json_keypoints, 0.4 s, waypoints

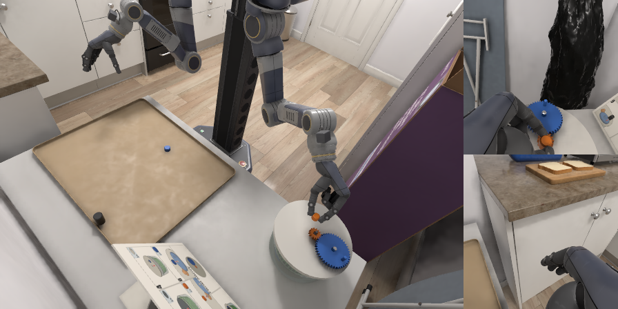R 448 -198 159, 33 39 -86, 67 -74 -7, 96, tips 15 -12 123, 21 106 124, 4 106 125, -13 107 122, -28 104 102. L 366 684 181, 68 13 -72, 19 -98 0, 6, tips 15 -31 124, 16 -59 126, 7 -44 65, -10 -42 57, -22 -42 52. Base. Camera 786 674 726, -55 -37 -75, -68 72 14
{"right": {"points": [408.3, -244.1, 262.3, 409.3, -155.2, 163.0, 487.4, -240.5, 155.1], "thumb": [15.0, -12.0, 123.1], "index": [21.1, 105.7, 124.2], "middle": [4.0, 106.3, 125.3], "ring": [-12.5, 106.7, 121.6], "little": [-28.1, 104.4, 102.2]}, "left": {"points": [284.2, 668.9, 267.4, 368.3, 671.4, 180.9, 363.5, 696.8, 180.8], "thumb": [15.3, -30.8, 124.3], "index": [15.8, -58.9, 126.0], "middle": [6.9, -44.3, 64.8], "ring": [-9.9, -42.2, 57.1], "little": [-21.5, -41.6, 51.7]}, "base": [0.0, 0.0, 0.000]}

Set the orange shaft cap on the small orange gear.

{"left": {"points": [270.4, 687.5, 259.4, 354.0, 693.4, 172.9, 350.2, 713.0, 172.9], "thumb": [16.3, -38.3, 122.3], "index": [16.9, -51.4, 123.7], "middle": [6.8, -44.3, 64.9], "ring": [-10.0, -42.1, 57.0], "little": [-21.6, -41.8, 51.5]}}
